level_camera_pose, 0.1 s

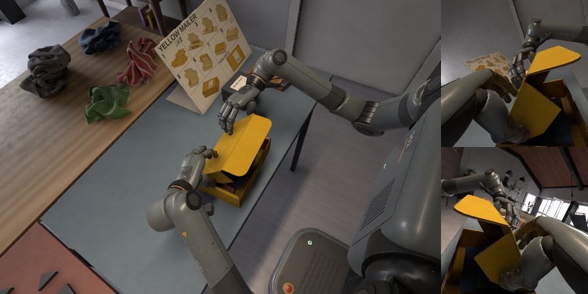R -7 669 509, -19 82 -53, -76 -47 -45, 60, tips 17 8 124, 27 85 125, 6 83 125, -15 79 121. L -89 672 370, 36 84 41, -1 45 -90, 58, tips 16 -8 124, 27 -84 125, 6 -82 125, -15 -76 121. Base. Camera 794, -8 83 55, 100 10 0
R498667377481582447424453455060t500500500i500500500m500500500r500500500 L478668342536584541499545410058t500500500i500500500m500500500r500500500 B500500500

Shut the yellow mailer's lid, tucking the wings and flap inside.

R499669377476583450426451453058t499501500i500499500 L478669342531584544496547412055t500497500i500502500
